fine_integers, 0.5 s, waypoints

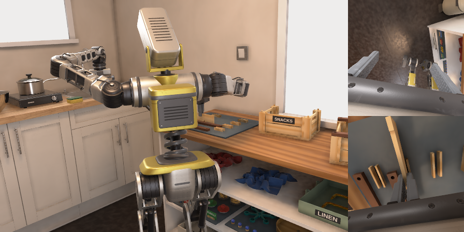R 508 -286 56, 0 0 -100, 51 -86 0, 6. L 464 275 251, 0 0 -100, 0 -100 0, 110. Base. Camera -1210 226 509, 95 -19 -25, -21 -98 -6
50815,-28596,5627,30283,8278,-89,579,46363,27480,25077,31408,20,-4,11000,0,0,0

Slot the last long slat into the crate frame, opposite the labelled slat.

48641,-31727,12642,30243,8418,-43,0,46342,27491,25088,31407,20,0,11000,-18,2,0
